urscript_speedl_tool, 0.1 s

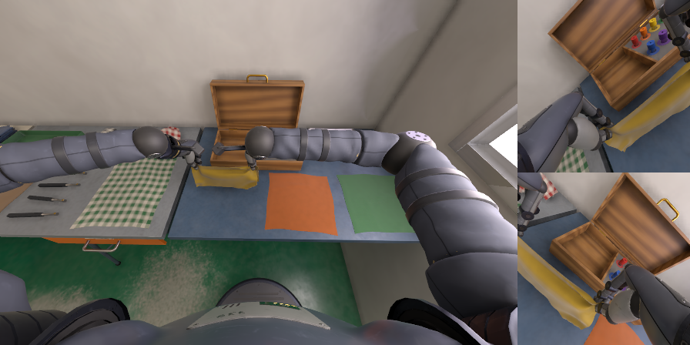R -23 464 402, 0 100 0, -12 0 99, 0, tips 14 37 125, 23 46 124, 6 49 125, -10 43 56, -22 42 51. L -221 465 403, 0 100 -1, -14 -1 -99, 0, tips 15 -39 125, 24 -48 125, 7 -50 125, -10 -43 56, -22 -41 51. Base. Head 0 52. Camera 593, 0 78 62, 100 0 0

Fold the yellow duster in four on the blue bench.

speedl(in_tool([-0.014, 0.101, 0.020, 0.00, 0.00, 0.00]), a=5) # right
rq_move(255) # right
set_thumb([0.000, 0.000, 0.000]) # right
set_index([0.000, 0.000, 0.000]) # right
set_middle([0.000, 0.000, 0.000]) # right
set_ring([0.000, 0.000, 0.000]) # right
set_little([0.000, 0.000, 0.000]) # right
speedl(in_tool([-0.016, -0.101, 0.012, 0.00, 0.00, 0.00]), a=5) # left
rq_move(255) # left
set_thumb([0.000, 0.000, 0.000]) # left
set_index([0.000, 0.000, 0.000]) # left
set_middle([0.000, 0.000, 0.000]) # left
set_ring([0.000, 0.000, 0.000]) # left
set_little([0.000, 0.000, 0.000]) # left
set_base([0.000, 0.000, 0.00])
set_head([0.00, 0.00])
